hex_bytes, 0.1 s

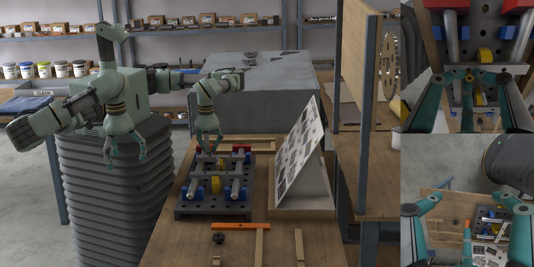R -280 597 1405, 0 100 0, 51 0 86, 103, tips 0 -60 147, 52 30 146, -51 29 147. L -16 732 1755, 0 100 0, 93 0 37, 12, tips 0 19 145, 10 -5 146, -11 -5 146. Base. Camera 867, -2 35 94, 100 7 0

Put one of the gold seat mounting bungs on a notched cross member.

8008008008008008004598008008008008008008008008008077FF8298008047E3FFF800800800800800800800800800800800800
